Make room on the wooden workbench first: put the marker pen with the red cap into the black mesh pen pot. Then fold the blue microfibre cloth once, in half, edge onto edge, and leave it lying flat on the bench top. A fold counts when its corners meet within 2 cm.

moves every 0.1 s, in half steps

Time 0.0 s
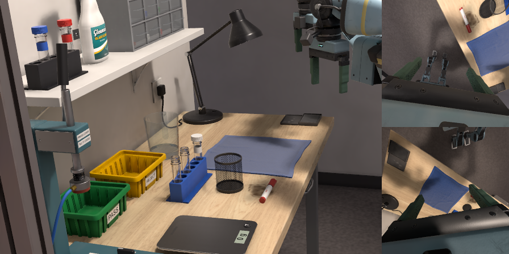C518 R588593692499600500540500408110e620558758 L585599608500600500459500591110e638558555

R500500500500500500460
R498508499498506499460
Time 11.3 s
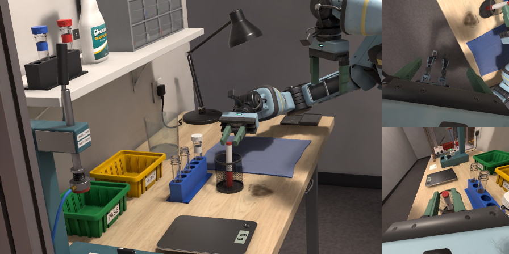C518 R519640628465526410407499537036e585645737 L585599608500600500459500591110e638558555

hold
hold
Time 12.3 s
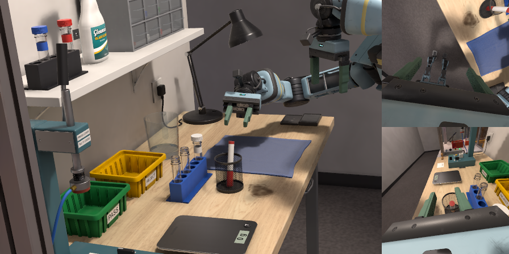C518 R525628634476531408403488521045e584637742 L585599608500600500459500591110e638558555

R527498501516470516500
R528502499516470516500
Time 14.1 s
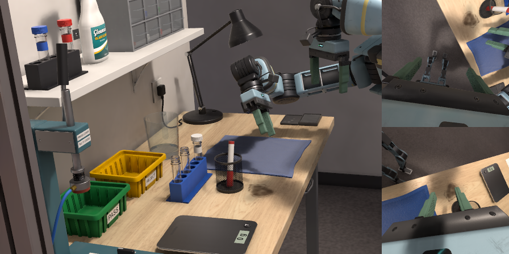C518 R548639635523581445456459421045e573629725 L585599608500600500459500591110e638558555

R520524502518472517500
R520524502516472516500
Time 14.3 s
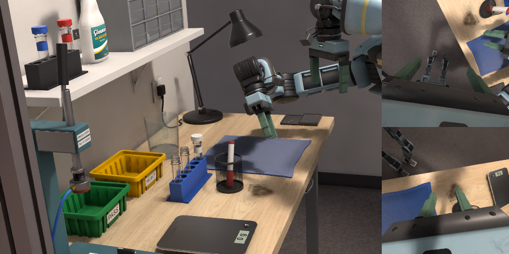C518 R551642635522586454467462414045e572628723 L585599608500600500459500591110e638558555

R520528502516472516500
R519530503515472518500
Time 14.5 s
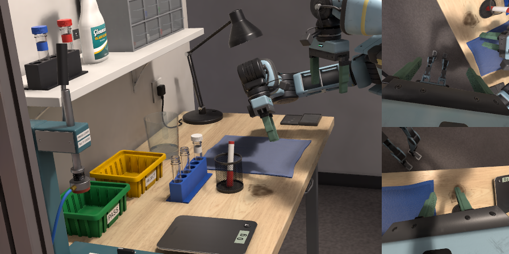C518 R553645636522590461479466408045e571628721 L585599608500600500459500591110e638558555

R520532502518470517500
R518532501518472517500
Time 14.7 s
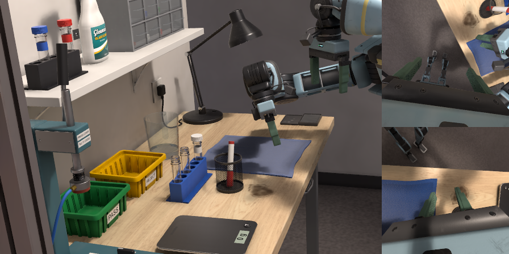C518 R555648636519593470492471405045e570628719 L585599608500600500459500591110e638558555

R517534502516472516500
R517536502516472516500e496488491
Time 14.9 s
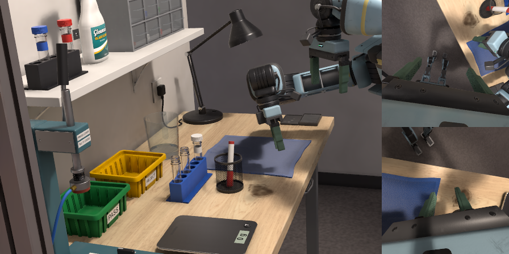C518 R557652636516596478505477403045e570628718 L585599608500600500459500591110e638558555

R517534502516472516500e493478492
R515534501515472518500e494484490
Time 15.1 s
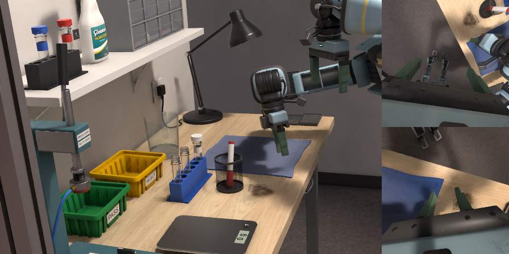C518 R558656636512598486516484403045e569626717 L585599608500600500459500591110e638558555

R515536501515472518500e495494484
R513530501515474515500e494486485
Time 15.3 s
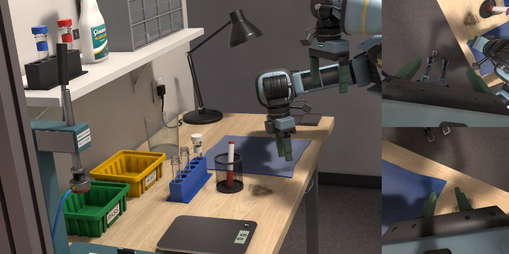C518 R560660637506600493528491404045e569625716 L585599608500600500459500591110e638558555

R511524501512480511500e495482488
R509516500510486508500
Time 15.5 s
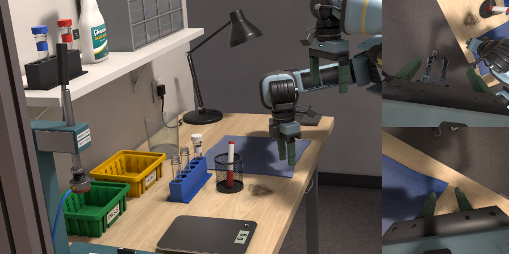C518 R561663637502600498536498407045e568623714 L585599608500600500459500591110e638558555

hold
hold
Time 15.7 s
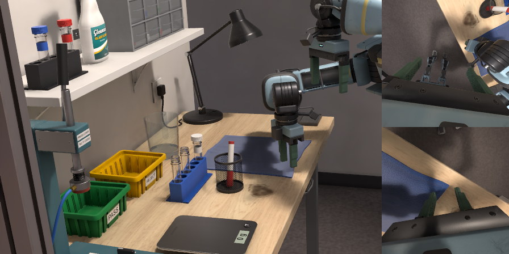C518 R562664637500600500539500408045e568623713 L585599608500600500459500591110e638557555

hold
R500502500
